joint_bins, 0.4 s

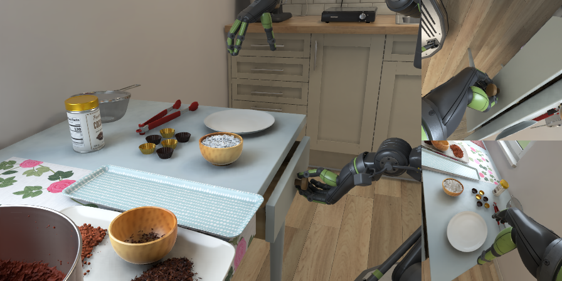R joints 16 126 -26 124 100 -32 27, 380 -415 324, 0 0 -100, 100 0 0, 96, tips 15 -12 123, 21 106 124, 4 106 125, -13 107 122, -28 104 102. L joints 9 7 -54 96 18 -43 172, 384 -159 42, 49 -87 0, -1 -1 100, 10, tips 16 -36 122, 21 -64 124, 4 -60 122, -12 -64 122, -28 -66 109. Torso joints 359. Camera 894 566 504, -33 -87 -38, -93 37 -4

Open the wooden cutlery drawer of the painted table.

128 128 128 128 128 128 128 255 128 128 128 128 128 128 128 128 128 128 128 128 128 128 128 93 163 135 172 123 132 126 0 128 128 128 128 128 128 128 128 128 128 128 128 128 128 128 128
